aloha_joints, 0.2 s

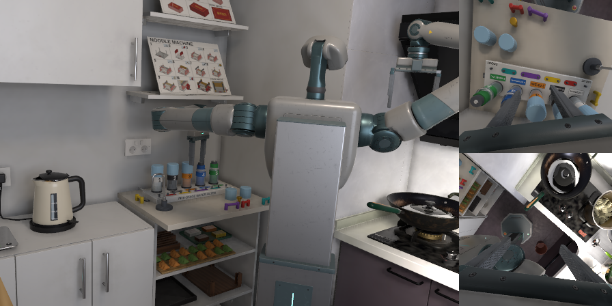R joints 32 130 25 133 -22 101 -125, 176 -329 569, 0 0 -100, -13 -99 0, 128. L joints 71 69 -69 85 -98 92 -94, 585 573 182, 0 1 -100, -94 33 0, 78. Torso joints 824. Base. Camera -1409 -33 651, 96 21 -19, 23 -97 6
[1.246, 1.199, -1.211, 1.488, -1.702, 1.612, -1.647, 0.61, 0.561, 2.268, 0.432, 2.321, -0.381, 1.757, -2.190, 1.00, 0.824, 0.000, 0.000, 0.000]

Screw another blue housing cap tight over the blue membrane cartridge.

[1.194, 1.186, -1.212, 1.611, -1.712, 1.580, -1.059, 0.61, 0.560, 2.268, 0.432, 2.320, -0.382, 1.756, -2.191, 1.00, 0.824, 0.000, 0.000, 0.000]
